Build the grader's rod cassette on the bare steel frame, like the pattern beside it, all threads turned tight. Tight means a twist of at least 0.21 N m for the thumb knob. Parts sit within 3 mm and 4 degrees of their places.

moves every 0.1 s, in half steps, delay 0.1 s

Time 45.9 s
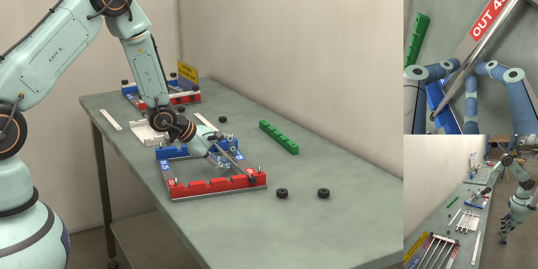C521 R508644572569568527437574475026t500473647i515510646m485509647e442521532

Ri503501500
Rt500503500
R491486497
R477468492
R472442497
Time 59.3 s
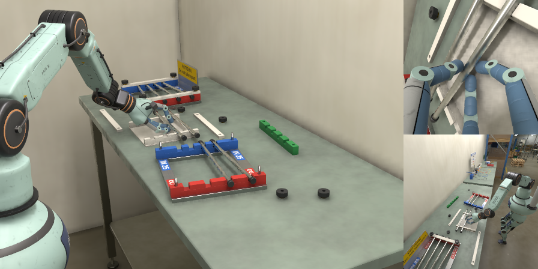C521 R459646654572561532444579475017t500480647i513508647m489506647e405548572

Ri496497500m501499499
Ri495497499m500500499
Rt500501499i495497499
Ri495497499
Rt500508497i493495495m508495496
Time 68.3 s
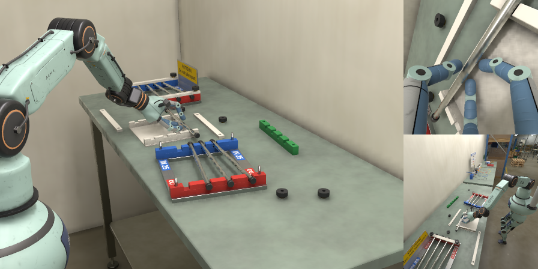C521 R469646658572562532444579475028t500478647i519510646m481510646e410553572

R500502500t500505500i496498500m504498500
hold
Rt500505500i496499500m504498500
Rt500499500i496498500m504498500
Ri496498500m504498500
Rt500499499i496498500m504498500
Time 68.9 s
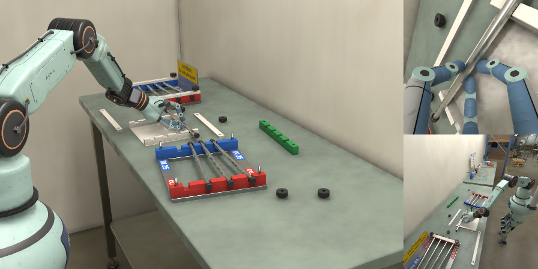C521 R469646658572561532444579475019t500481647i515508646m485508646e410553572

Ri496498500m504498500
Ri496498500m504498500
Ri496497500m504498500
Ri496497500m505497500
Ri495497500m505497500
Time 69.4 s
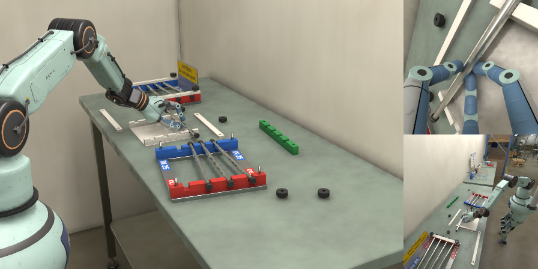C521 R469646658572562532444579475013t500479646i510506647m490506647e410553572

Ri495497499m505497499
Rt500506498i492495495m507495495
Rt500512495i486491489m514491489
Rt500517492i480488484m519488484
R498500499i482489486m519489486
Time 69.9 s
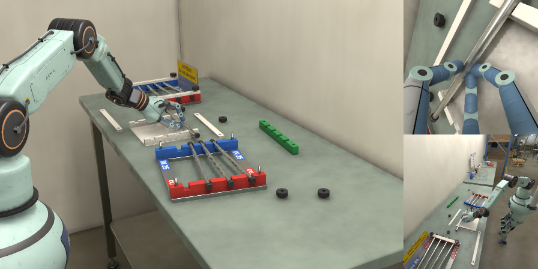C521 R469646658572562532444579475007t500480646i506504646m494504646e410553572

Ri481489486m519489486
hold
hold
hold
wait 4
R501476498
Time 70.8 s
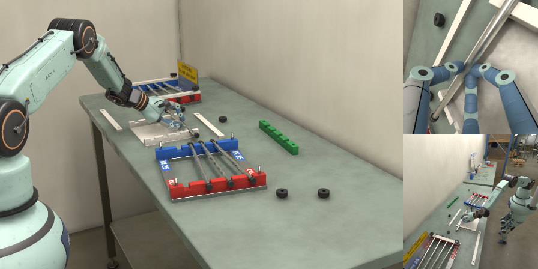C521 R469646658572562532444579475005t500481646i505503646m495503646e410553572

R501452492
R501444460497500503500
R502452423494502504500
R505468394492506506500
R506484380491508508500
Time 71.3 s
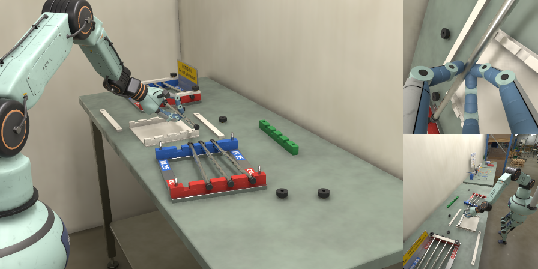C521 R470635647571564530442577474005t500481646i505504646m495504646e411540567

R507492372493508508500
R505492369494510506500
R505492369496510507500
R507492370497512509500
R507492370497514509500
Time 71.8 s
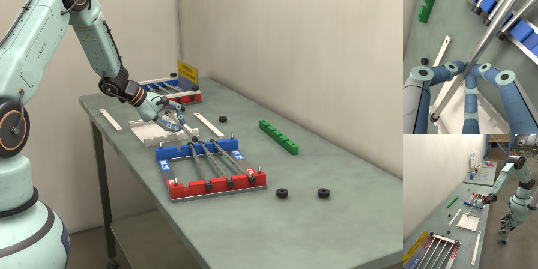C521 R471633613568570522435572475005t500481646i505504646m495504646e414521552

R507492370497516508500
R505492369499516508500
R505494371501518509500
R507498378501520509500
R506504392500518506500
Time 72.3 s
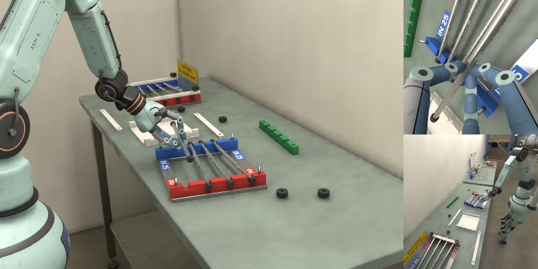C521 R473631578565575512427566485005t500481646i505504646m495504646e417508536

R503520427501512504500
R501534465499506502500
R499526489499504502500
hold
hold
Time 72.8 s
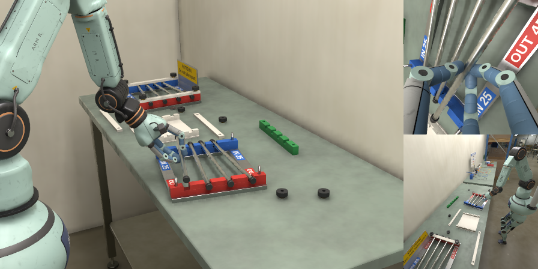C521 R474637565563577508424564491005t500481646i505504646m495504646e420507533

hold
R501512498
R501522496502500501500
R501526498
R500522500
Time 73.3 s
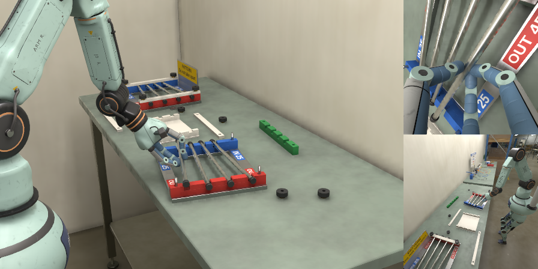C521 R474640564563577508423564492005t500481646i505504646m495504646e422509534

R500520500
R500518500
R500510500
hold
hold
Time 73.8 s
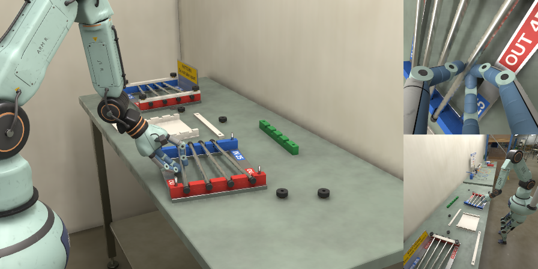C521 R474644564563577508423564492005t500481646i505503646m495503646e424512537

hold
R499500502
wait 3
Rt500514493i484491488m516491488
Rt500507497i496498495m504497495
Rt500498500i510506500m490505500
Rt500495500i515508501m485508501
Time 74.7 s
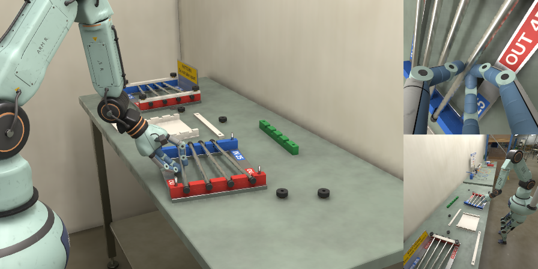C521 R474644564563577508423564492006t500481646i506504645m494504645e424512537

R500500500t500495501m485507502
Rt500496501
Rt500499501m496502501
R498496499
R490484499t500501500
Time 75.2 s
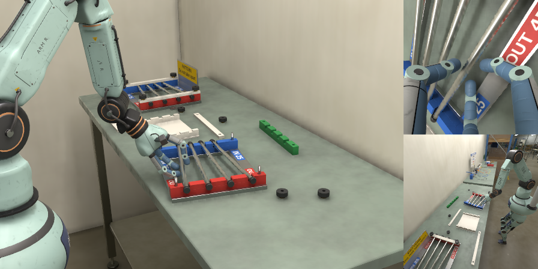C521 R474644564563577508423564492032t500475647i520512646m479512646e424512537

R482466498
R482448498
R488440498
R496448499
R500464500500500500500
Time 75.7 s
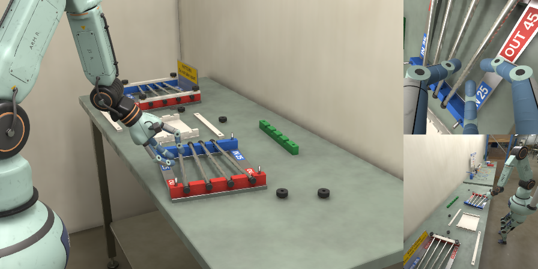C521 R470634564563577508423564492032t500476647i521512646m479512647e418505531

R500482500
R500494500
hold
hold
hold
B503503500
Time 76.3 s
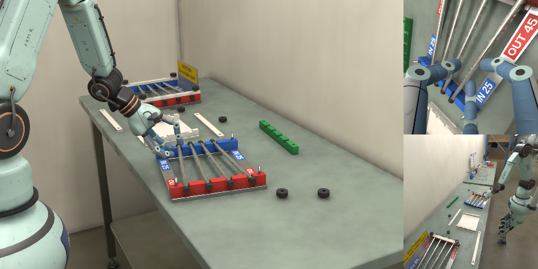C521 R470629564563577508423564492032t500476647i521512646m479512647e415501527

B506508500
B510514500
B513520500
B517524501
B520528501
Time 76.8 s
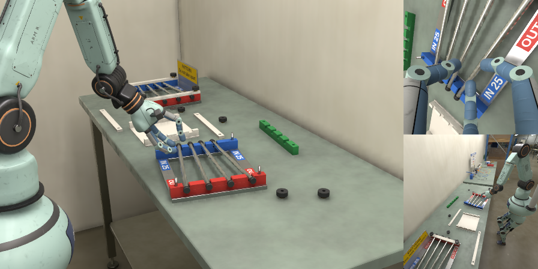C521 R472629572563577508423564492032t500476647i521512646m479512647e416501533

B522531500
B524533500
B525535501
B526537501
B526537500
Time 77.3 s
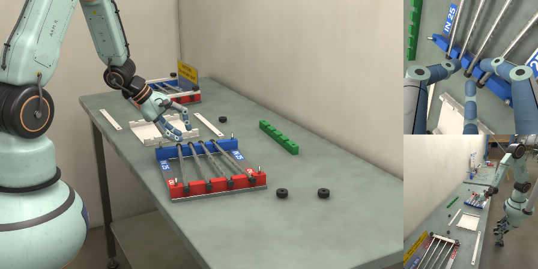C521 R476629593563577509423564492032t500476647i521512646m479512647e420501554

B525536500
B524534501
B522531501
B520528500
B517524500
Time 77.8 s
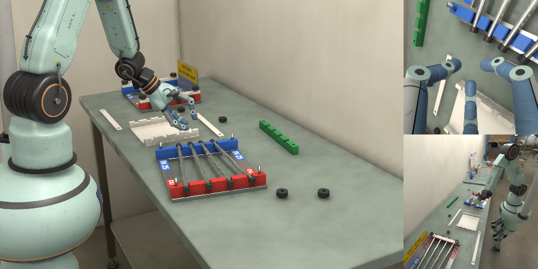C521 R480629616563577508423564491032t500476647i521512646m479512647e424501577

B514520501
B511515501
B507510500
B503504500
hold
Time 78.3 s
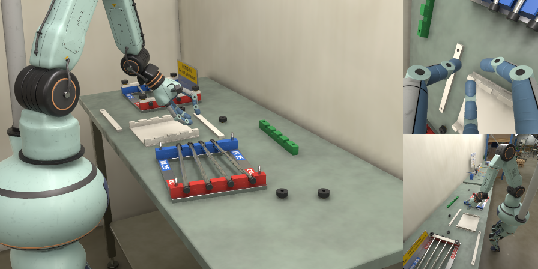C521 R482629627563577508423564491032t500476647i521512646m479512647e427501589

hold
hold
hold
R482500517494478504500t500499500
R462500531490454509500i501501500
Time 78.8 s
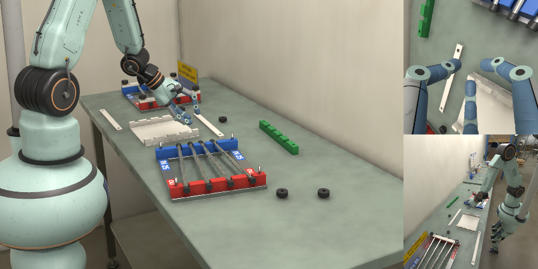C521 R481629627563577509423563490032t500476647i521512646m479512647e427501589

R448500542487438513500
R442500548485428512500t500499500m499501500
R441500550484424509500
R441500550485424508500i501500500
R440498552485424508500
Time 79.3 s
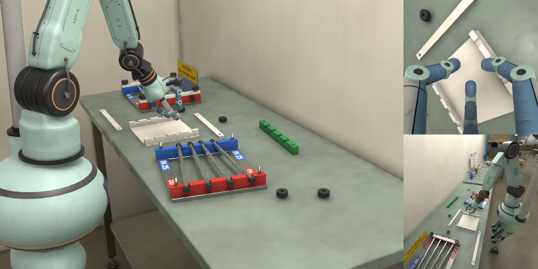C521 R466629639542585531441552438035t500475647i522513647m478513647e424498585

R440498552484424505500t500499500i501501500m499501500
R442498552485422501500
R442498552487422500500t500499500i501501500
R445498551487422500500
R447496552488422498500t500499500i501500500m499500500
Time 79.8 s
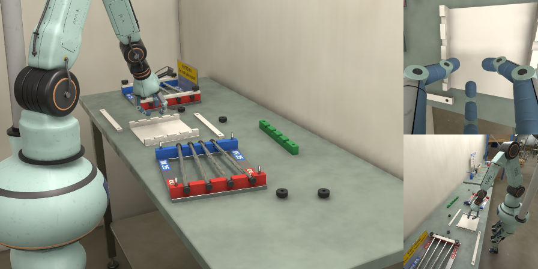C521 R449630653514591539498540408037t500474647i523514647m477514647e422499586

R446496554489422496500
R444498553487422494500t500499500i501500500
R445500549488424492500
R446500547490424492500t500499500i501501500m499501500
R448500548491424490500
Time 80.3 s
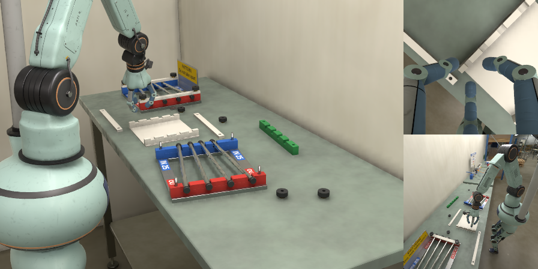C521 R434629666494595530563527427039t500472647i524514647m476514647e421502594

R448500548491424489500t500499500i501501500
R445502549489426488500
R446500547490426486500t500499500m499500500
R446500547488426485500
R446502547489426484500t500499500i501500500m499501500
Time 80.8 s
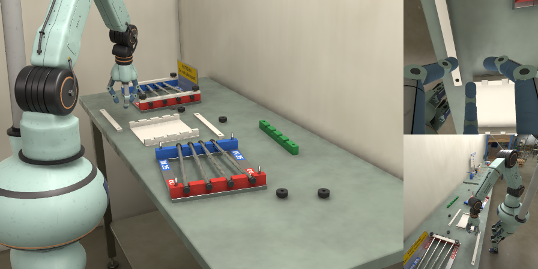C521 R419629678489599513598512486042t500471647i525515647m475514647e416509605

R446506547489428484500
R449512544489434484500
R463528530492454487500
R480538514496476492500
R494526504
